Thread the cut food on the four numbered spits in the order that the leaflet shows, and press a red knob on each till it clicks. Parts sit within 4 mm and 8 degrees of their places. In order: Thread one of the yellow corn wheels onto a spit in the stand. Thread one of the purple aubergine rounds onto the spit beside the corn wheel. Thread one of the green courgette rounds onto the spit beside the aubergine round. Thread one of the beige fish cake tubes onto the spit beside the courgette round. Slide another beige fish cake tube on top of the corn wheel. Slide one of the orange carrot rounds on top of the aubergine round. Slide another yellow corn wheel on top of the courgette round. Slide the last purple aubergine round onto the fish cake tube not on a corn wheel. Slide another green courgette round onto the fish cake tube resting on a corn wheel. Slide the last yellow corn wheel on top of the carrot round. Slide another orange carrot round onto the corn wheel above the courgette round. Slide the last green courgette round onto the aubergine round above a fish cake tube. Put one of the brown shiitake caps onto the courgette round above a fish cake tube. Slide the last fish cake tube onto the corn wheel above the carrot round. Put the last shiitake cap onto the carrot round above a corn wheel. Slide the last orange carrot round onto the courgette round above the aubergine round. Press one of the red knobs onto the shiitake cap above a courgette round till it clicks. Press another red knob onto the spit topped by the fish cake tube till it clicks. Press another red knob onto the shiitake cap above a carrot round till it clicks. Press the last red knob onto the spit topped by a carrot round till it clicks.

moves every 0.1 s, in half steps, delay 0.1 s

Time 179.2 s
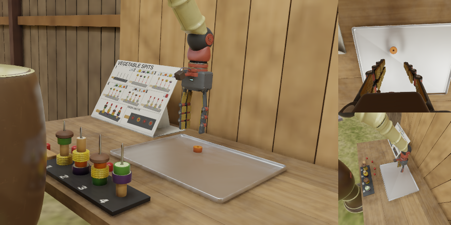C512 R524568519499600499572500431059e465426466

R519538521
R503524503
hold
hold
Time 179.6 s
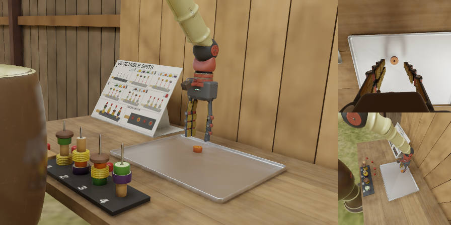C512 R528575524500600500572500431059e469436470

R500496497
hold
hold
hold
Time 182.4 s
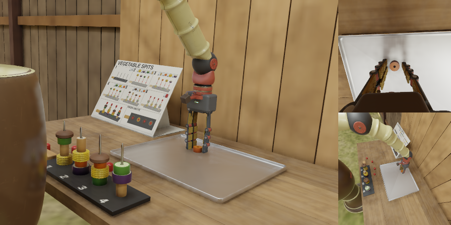C512 R528586525500600500572500431046e471445472

hold
hold
hold
hold
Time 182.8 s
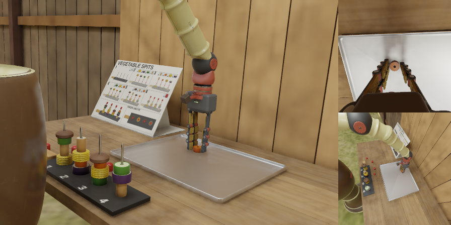C512 R528586525500600500572500431030e471445472

hold
hold
hold
R500484497500500500490
R500464497
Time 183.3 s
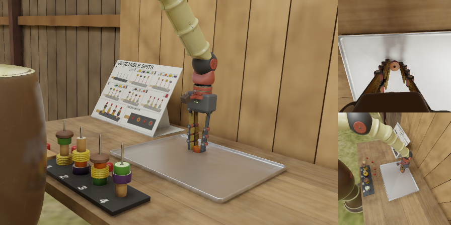C512 R528585525500600500572500431030e471444472

R496438493
R488418483
R478416462
R465434436
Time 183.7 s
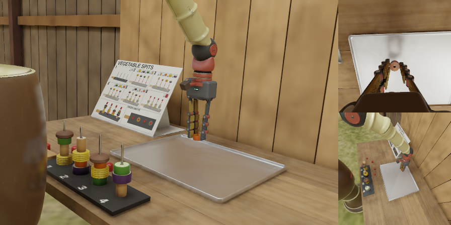C512 R527572523501600500572500431029e469435470

R453456413
R450466408
R448470406
R447472408
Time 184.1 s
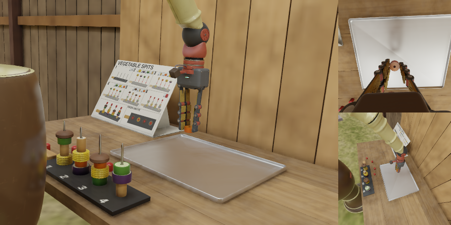C512 R516563502501600501572500431029e462415457

R447470408
R447470408
R447470408
R448470406
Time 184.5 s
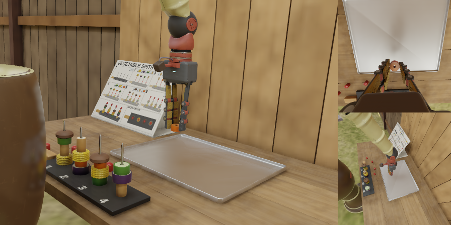C512 R507558486501600501572500431029e457406449

R447470408
R447470408
R447470408
R447470408
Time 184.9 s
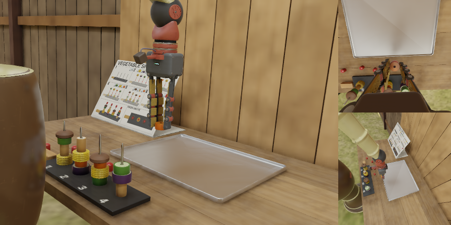C512 R496552466500600501572500431029e449395437

R448474406
R448478406
R448482409
R448488412e461482454
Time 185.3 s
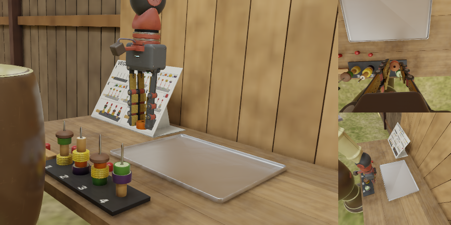C512 R485547446500600501572500431029e440387425

R457494423e469490463
R468496444
R482496466
hold
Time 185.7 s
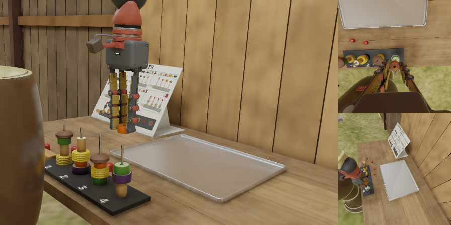C512 R477546431500600500572500431029e433383416

R500498497500500500500
hold
hold
R497498497
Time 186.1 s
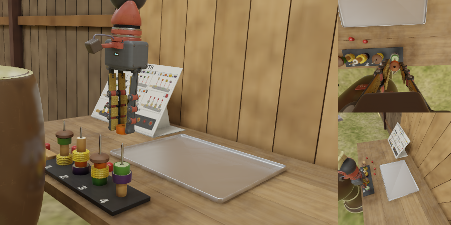C512 R477546431500600500572500431029e433383416

hold
hold
R497498500
hold
hold
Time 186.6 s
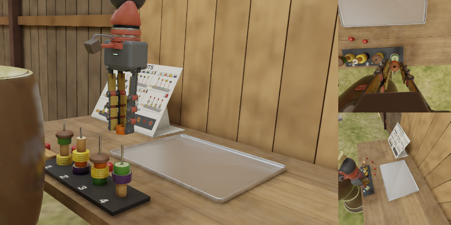C512 R477546431500600500572500431029e433384416

hold
R498512496
R498524496
R498528496
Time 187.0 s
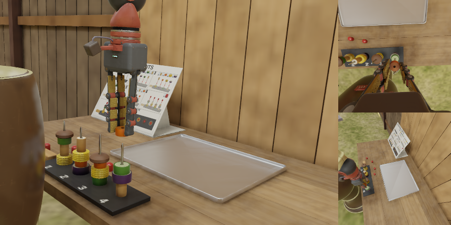C512 R476549431500600500572500431029e435385417

R501524499
R497526497
R496528499
R499536499
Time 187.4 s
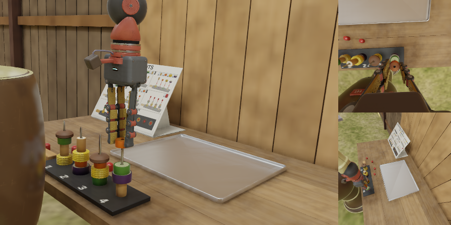C512 R477555431500600500572500431029e439388418

R499544499
R499540499
R499528499
R496512499
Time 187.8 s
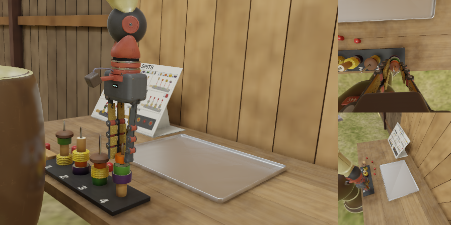C512 R477564431500600500572500431029e447396420

hold
hold
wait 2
R499498499
R499498499500500500515
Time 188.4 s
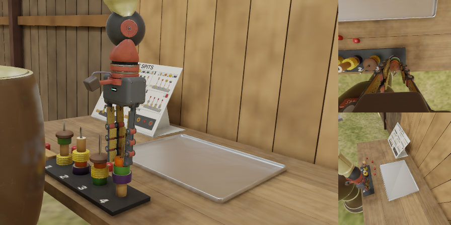C512 R476565431500600500572500431029e447396420

R499498499500500500513
hold
hold
hold
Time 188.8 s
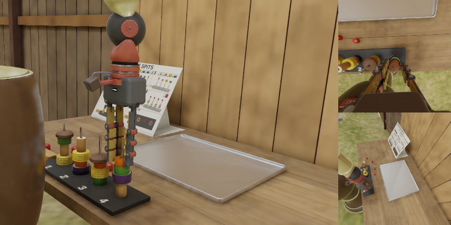C512 R477565431500600500572500431038e447396421

hold
R499486499
R499466499
R497438500
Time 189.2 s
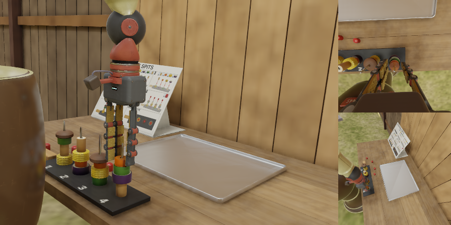C512 R477563431500600500572500431042e447395420

R493416502
R485416522
R466436550
R451464575
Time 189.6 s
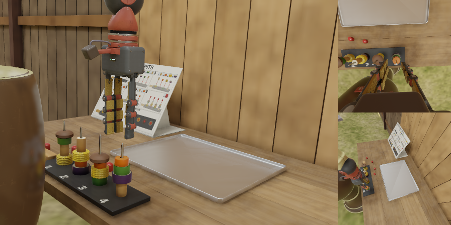C512 R474547434501600500572500431042e434385417

R445486589
R443500592
R441502590
R441502590
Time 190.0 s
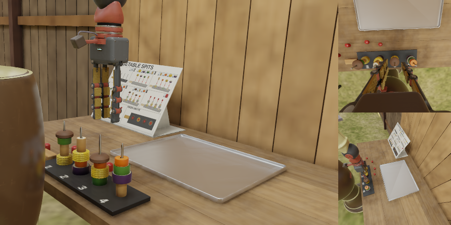C512 R463545452501600499572499431042e426382424

R441502590
R441502590
R441502590
R443506589
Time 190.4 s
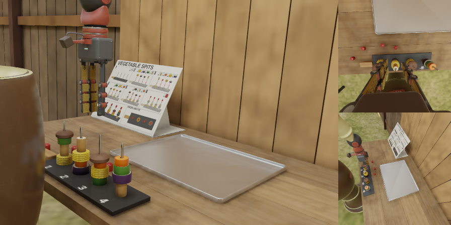C512 R449546474501600499572499431042e420384437

R443512589
R445524586
R448538580
R452554573501500501500
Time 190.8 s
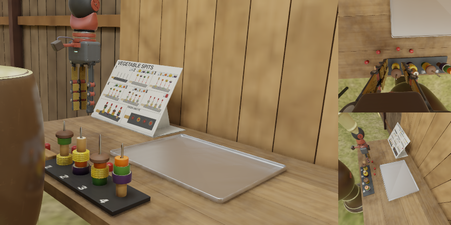C512 R439550491501600499572499431042e418387446

R455566568
R460576559
R467578549
R475570532
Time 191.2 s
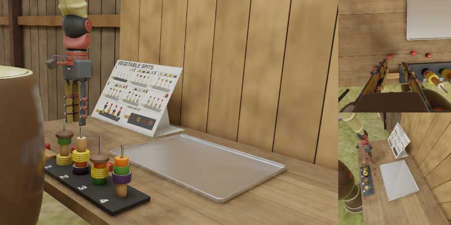C512 R430565505501600498573498431042e416398463

R486554514
R496534502
hold
hold
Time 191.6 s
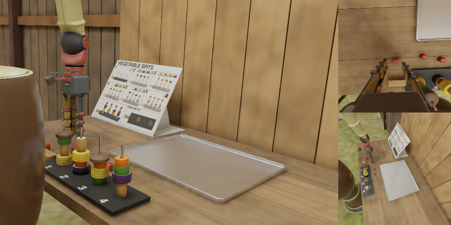C512 R428575508500600499572499431042e417408472

hold
R499498499
R500506500500500500494
R501520499
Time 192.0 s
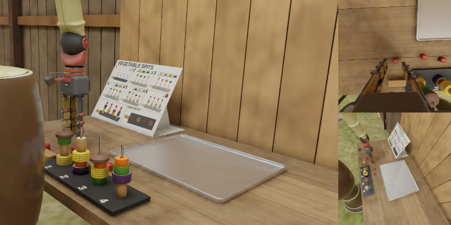C512 R428576509500600500572499431042e417409472

R501532496501500501500
R501540496
R500540497
R500532497
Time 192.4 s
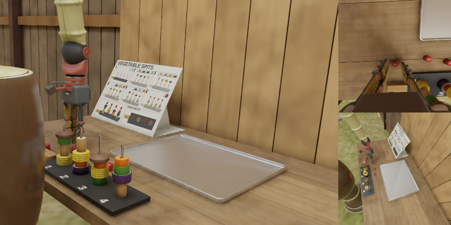C512 R428583509500600500572500431036e418414475

R498518496
hold
R500498497
hold
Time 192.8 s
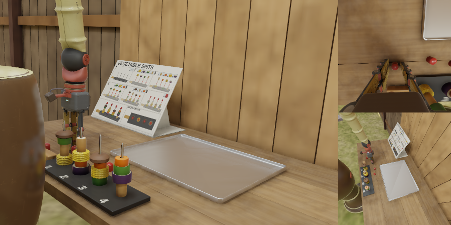C512 R428587508500600500572500431036e419418478

hold
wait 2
R503494497
hold
hold
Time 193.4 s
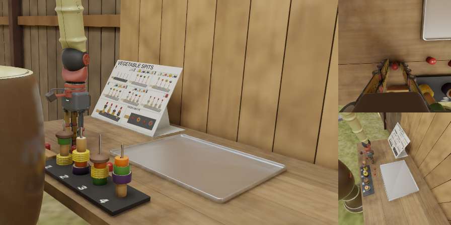C512 R428587508500600500573500431036e419418478

hold
R499498499501500499475
hold
hold
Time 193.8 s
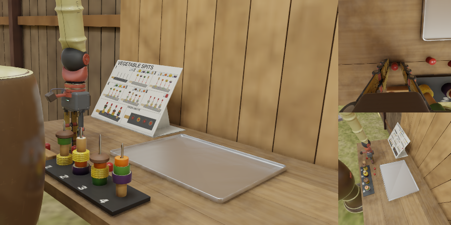C512 R428587508500600500573500431036e419418478

hold
hold
hold
hold
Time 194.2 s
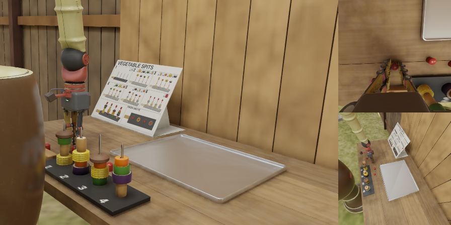C512 R428587508500600501573500431020e419418478

R500496497
R500486497
R500468497
R501444496
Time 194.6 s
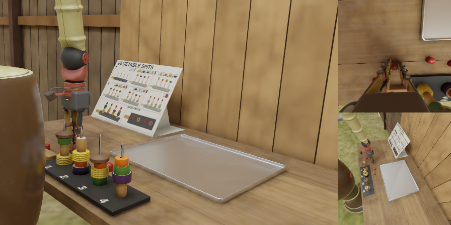C512 R428585508500600501573500431020e419417477

R501422493
R501410482499500501500
R501406467
R502410452
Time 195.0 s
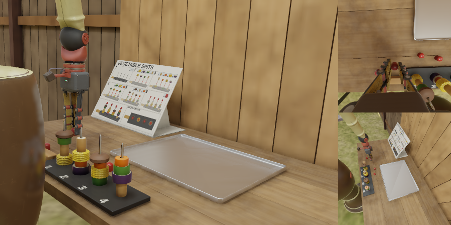C512 R428567505500600501572501431020e416401465

R503416442
R504422432
R503428425
R504438421
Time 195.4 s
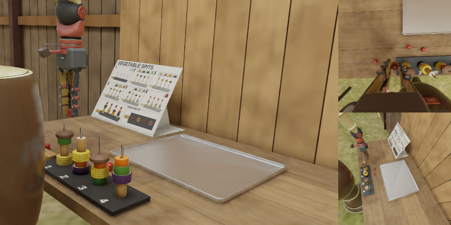C512 R429552494500600501572501431020e414390452

R504448421
R503462428
R502476443
R502488466
